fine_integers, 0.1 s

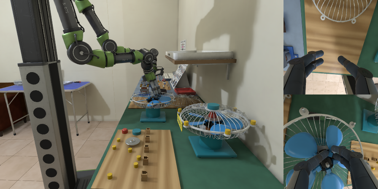R 523 -69 145, 29 -29 -91, 2 -95 31, 8, tips 0 -14 144, 12 9 146, -12 13 147. L 557 266 143, 0 0 -100, -18 -98 1, 36, tips 0 27 146, 12 -26 146, -12 -26 147. Base. Camera 335 -1019 407, 10 96 -25, 99 -11 -3
52283,-6883,14521,28031,982,4110,825,0,-1422,14383,1152,946,14640,-1152,1280,14717,55720,26619,14269,31243,-2767,-60,3564,0,2691,14581,1151,-2613,14632,-1152,-2554,14671,0,0,0

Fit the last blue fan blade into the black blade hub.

52283,-7001,16954,28020,980,4111,1563,0,-1922,14483,1151,1647,14640,-1152,1780,14717,55726,26613,14280,31251,-2768,-57,3540,0,2736,14574,1151,-2540,14640,-1152,-2505,14650,4,-6,0
